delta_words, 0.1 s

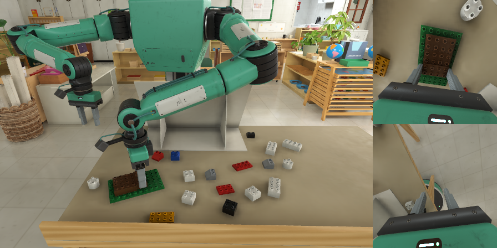R -377 364 752, 0 100 0, -98 0 22, 46. L -148 440 521, 0 100 0, -36 0 93, 62. Base. Camera 1211, -1 45 89, 100 1 0

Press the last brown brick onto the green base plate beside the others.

R right 0 L down 7 away 1 tipaway 0 close 14 B500500500
